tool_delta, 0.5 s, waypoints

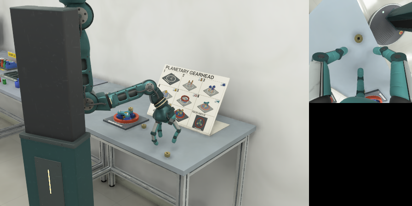R 45 677 1412, -1 100 1, -97 -1 23, 74, tips 0 -45 152, 39 22 152, -39 23 152. Base. Camera 745, 0 34 94, 100 -1 0

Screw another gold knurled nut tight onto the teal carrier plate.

R531475526501501496501t500500500i500500500m500500500 B500500500
